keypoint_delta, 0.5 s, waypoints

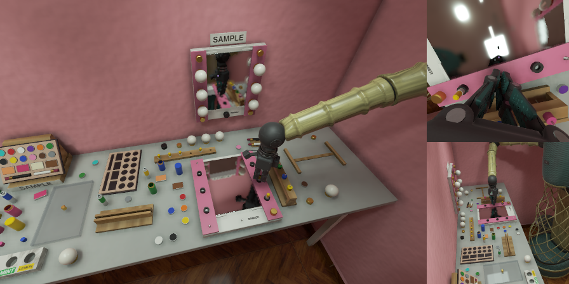R 191 674 463, 0 100 0, 39 0 92, 6. Camera 1541, 0 72 70, 100 0 0

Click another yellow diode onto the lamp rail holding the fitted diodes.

R498483501494501487507501517
